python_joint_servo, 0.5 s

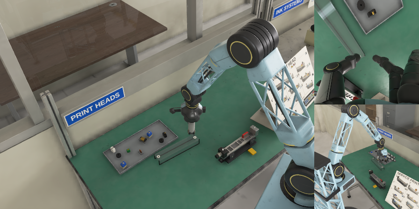R joints 1 27 -13 122 5 22 39, 628 -142 100, 14 -10 -99, 56 -81 16, 35, tips 0 -30 176, 30 123 159, 0 28 178, -30 123 159. Torso joints 478. Base. Camera 52 789 1279, 47 -56 -68, -81 -57 -8
arm.servo_j([0.020, 0.480, -0.226, 2.124, 0.081, 0.392, 0.682])
arm.gripper.move(0.035)
arm.move_thumb(0.000, -0.030, 0.176)
arm.move_index(0.030, 0.123, 0.159)
arm.move_middle(0.000, 0.028, 0.178)
arm.move_ring(-0.030, 0.123, 0.159)
torso.move(0.478)
base.move(0.000, 0.000, 0.000)

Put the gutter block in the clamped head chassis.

arm.servo_j([0.090, 0.694, -0.053, 1.746, 0.026, 0.670, 0.360])
arm.move_thumb(0.000, -0.031, 0.175)
arm.move_index(0.030, 0.125, 0.157)
arm.move_ring(-0.030, 0.125, 0.157)
